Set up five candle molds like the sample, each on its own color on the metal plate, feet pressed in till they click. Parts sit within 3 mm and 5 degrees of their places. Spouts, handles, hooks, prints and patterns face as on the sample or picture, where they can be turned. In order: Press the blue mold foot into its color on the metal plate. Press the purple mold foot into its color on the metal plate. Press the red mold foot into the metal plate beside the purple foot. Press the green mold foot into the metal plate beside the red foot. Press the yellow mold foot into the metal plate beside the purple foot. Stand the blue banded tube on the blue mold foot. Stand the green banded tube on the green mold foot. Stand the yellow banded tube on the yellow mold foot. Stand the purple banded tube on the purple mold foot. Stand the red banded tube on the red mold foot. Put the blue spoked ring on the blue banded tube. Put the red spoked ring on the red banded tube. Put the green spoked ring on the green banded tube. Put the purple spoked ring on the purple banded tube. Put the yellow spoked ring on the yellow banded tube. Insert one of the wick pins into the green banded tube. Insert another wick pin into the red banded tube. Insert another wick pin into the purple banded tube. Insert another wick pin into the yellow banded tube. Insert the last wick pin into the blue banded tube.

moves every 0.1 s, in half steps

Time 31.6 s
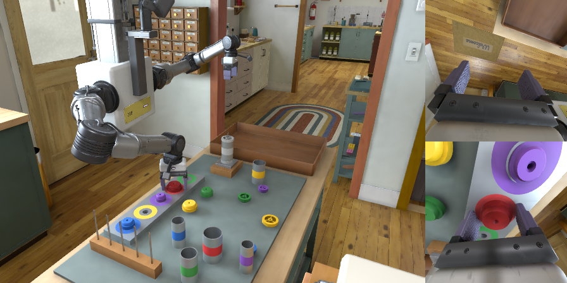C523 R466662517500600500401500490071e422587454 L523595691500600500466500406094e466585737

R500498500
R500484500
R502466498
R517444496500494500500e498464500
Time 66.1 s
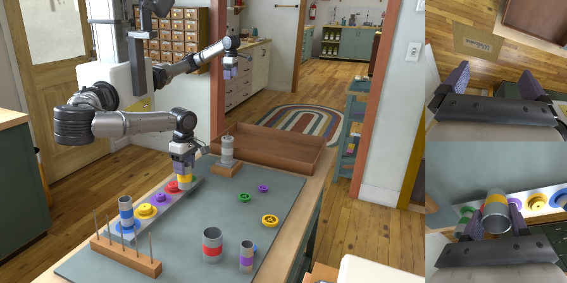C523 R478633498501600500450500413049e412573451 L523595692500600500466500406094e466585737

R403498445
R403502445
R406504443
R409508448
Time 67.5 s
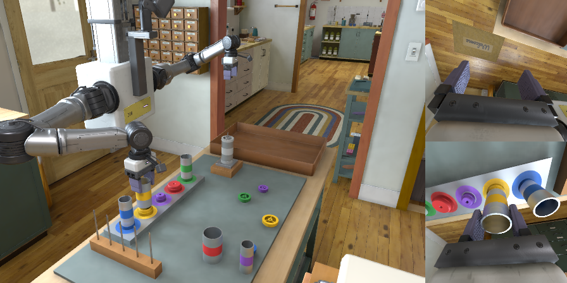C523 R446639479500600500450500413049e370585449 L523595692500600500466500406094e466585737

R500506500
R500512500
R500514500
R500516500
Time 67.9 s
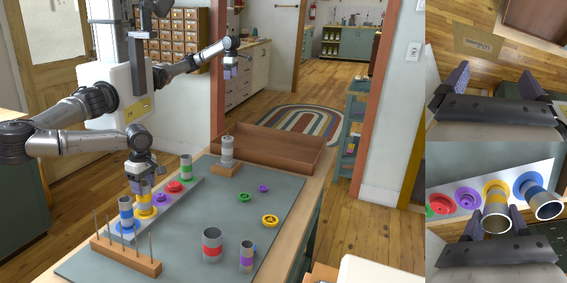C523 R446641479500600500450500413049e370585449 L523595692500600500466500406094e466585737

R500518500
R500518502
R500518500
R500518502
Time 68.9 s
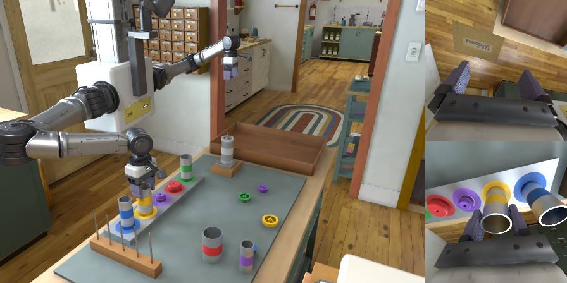C523 R446644479500600500450500413049e371586449 L523595691500600500466500406094e466585737

hold
hold
hold
R500498500
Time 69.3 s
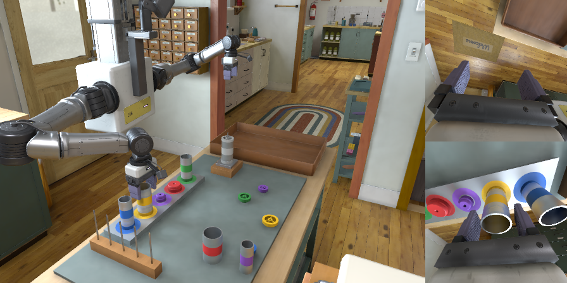C523 R446644479500600500450500413065e371586449 L523595692500600500466500406094e466585737

hold
R500498500
R500490500
R500478500
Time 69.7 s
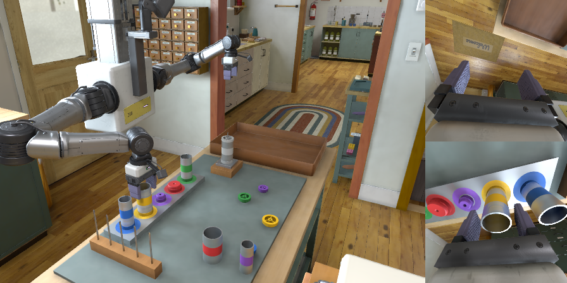C523 R446643479499600500450500413065e371586449 L523595692500600500466500406094e466585737

R500466500
R500460500
R500464500
R500472500
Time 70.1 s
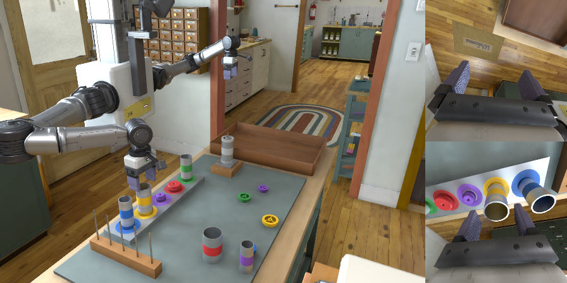C523 R446635479500600500451500413065e370585449 L523595691500600500466500406094e466585737

R500484500
hold
hold
hold
B500496503
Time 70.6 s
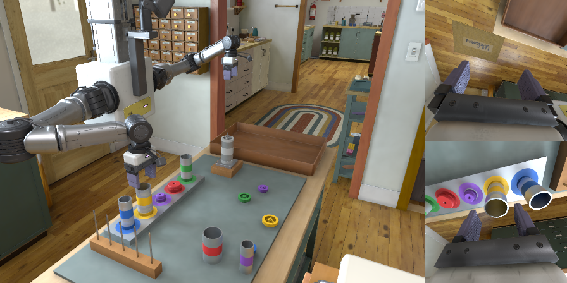C523 R446633479500600500451500413065e370584449 L523595692500600500466500406094e466585737

B498484510
B496468521
B494454530
B493447535
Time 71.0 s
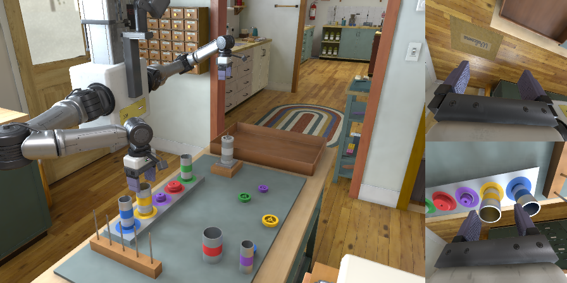C523 R447633474499600500454500411065e373584437 L515595689500600500470500405094e453585730

B491447535
B491454531
B492466523
B496483512
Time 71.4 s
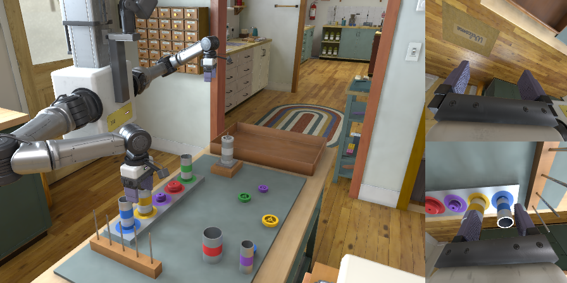C523 R448633459499600500463500407065e378584418 L494595680500600500480500402094e431585717

hold
hold
hold
hold
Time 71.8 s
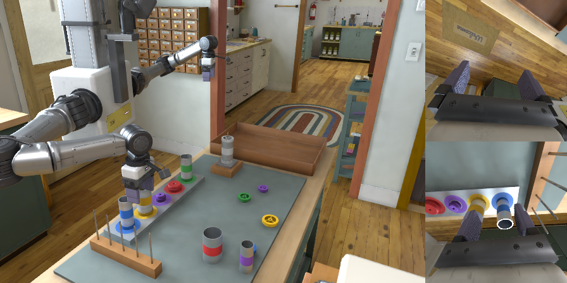C523 R449633459500600500464500407065e379584417 L494595680500600500480500402094e430585716

hold
hold
hold
hold
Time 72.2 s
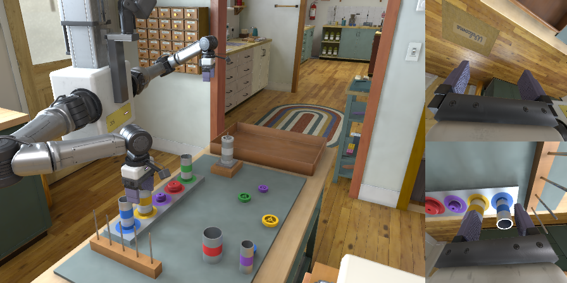C523 R449633459499600500464500407065e378584417 L494595680500600500480500402094e430585716

R517500492500494500500
R538498480500486500497
R568496467500474500500
R591498456500466500500
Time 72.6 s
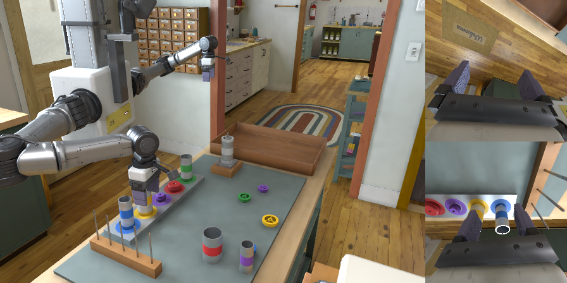C523 R454633456499600500471500404065e384583417 L494595680500600500480500402094e430585716

R602498451500462498495
R604498449500462498491
R604500449498462498500e585480515
R606502447498460500500
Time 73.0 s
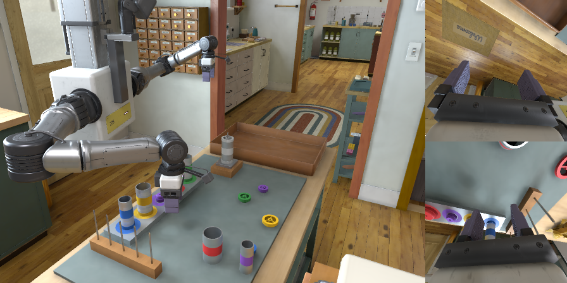C523 R478633445499600501501501400053e401580419 L494595680500600500480500402094e430585716

R606500447500460500500
R606504449500460498500
R606506449500460498500
R604508449498460498500
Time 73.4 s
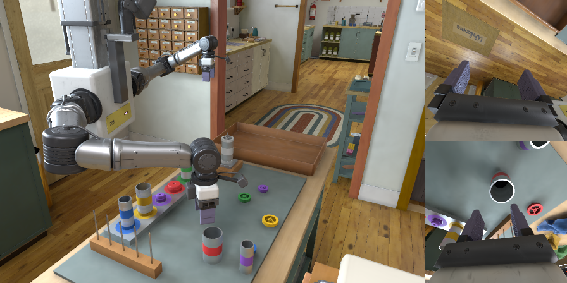C523 R497633435499600501526501403053e420579425 L494595680500600500480500402094e430585716

R604512449498462498500
R602518449498462500500
R587526457498468500500
R568530469498474498500
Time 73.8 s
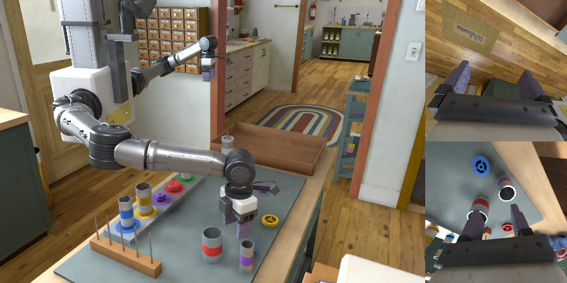C523 R521637424499600500553501415053e441583438 L494595680500600500480500402094e430585716

R536530482
R515524492500494500500
R502516496
R502508498
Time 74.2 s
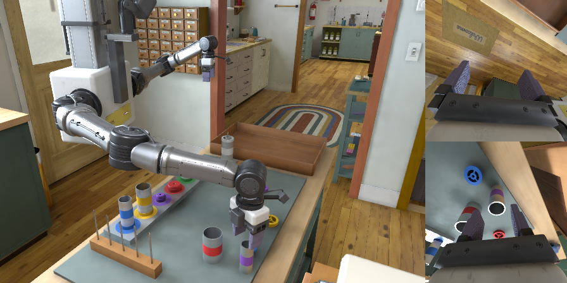C523 R526642422499600501559501419053e448587445 L494595680500600500480500402094e430585716

hold
hold
hold
R500514500
R502528500498500498500
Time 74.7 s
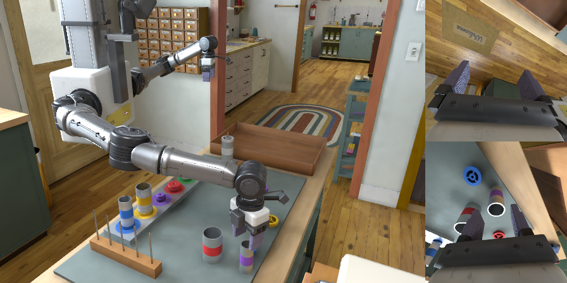C523 R526642422500600500559501419053e448588445 L494595680500600500480500402094e430585716

R502540502
R500540500500500500476
R500530500
R500518500
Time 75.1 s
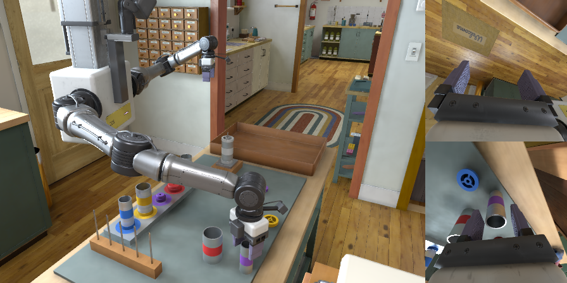C523 R526650421500600500559500419053e449592446 L494595680500600500480500402094e430585716

hold
R500502500
hold
hold
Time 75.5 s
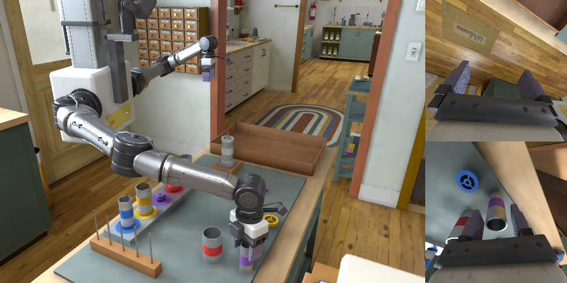C523 R526652422500600500559500419053e449592446 L494595680500600500480500402094e430585716

hold
hold
hold
hold
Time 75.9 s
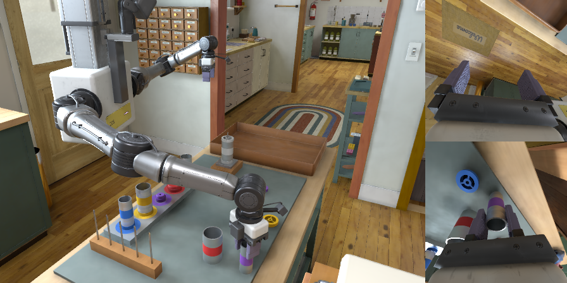C523 R526652422500600500559500419035e449592446 L494595680500600500480500402094e430585716

R500482500
R500460500
R500428500
R498406504
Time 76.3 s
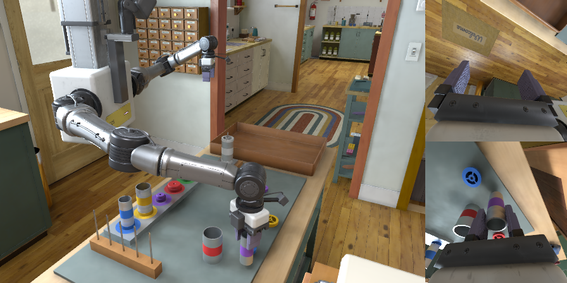C523 R526641422500600500559500419035e448588444 L494595680500600500480500402094e430585716

R482402520e465440470
R463416540e445440456
R443438560
R434458571
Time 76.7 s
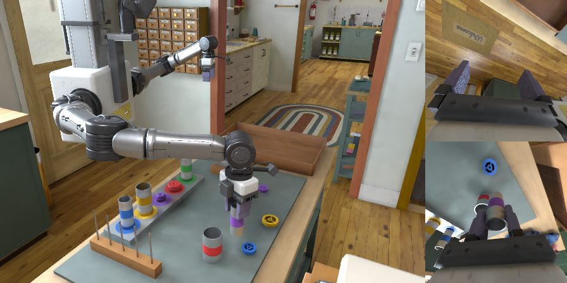C523 R517625431500600499559499419035e438577436 L494595680500600500480500402094e430585716

R427476578
R426486582
R424492584
R424498582
